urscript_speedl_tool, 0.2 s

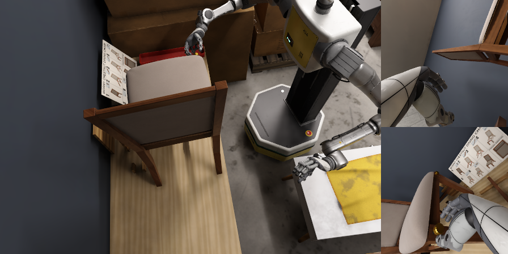R -93 1201 1025, 19 -1 -98, -89 42 -17, 41, tips 14 22 134, 26 78 135, 7 79 136, -11 46 65. L 357 1269 346, -78 14 -60, 34 91 -24, 57, tips 13 -14 134, 25 -87 135, 6 -88 135, -11 -89 131. Base. Camera 1598, -9 90 43, 100 10 0

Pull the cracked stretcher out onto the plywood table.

speedl(in_tool([0.000, -0.002, -0.001, 0.00, 0.02, 2.08]), a=5) # right
rq_move(112) # right
set_thumb([-0.005, -0.033, -0.001]) # right
set_index([-0.002, 0.038, -0.002]) # right
set_middle([0.001, 0.033, 0.002]) # right
set_ring([0.000, -0.004, 0.016]) # right
speedl(in_tool([0.228, -0.051, 0.018, 0.13, 0.16, -0.20]), a=5) # left
rq_move(116) # left
set_thumb([0.000, 0.000, 0.000]) # left
set_index([0.000, 0.000, 0.000]) # left
set_middle([0.000, 0.000, 0.000]) # left
set_ring([0.000, 0.000, 0.000]) # left
set_base([0.000, 0.000, 0.00])
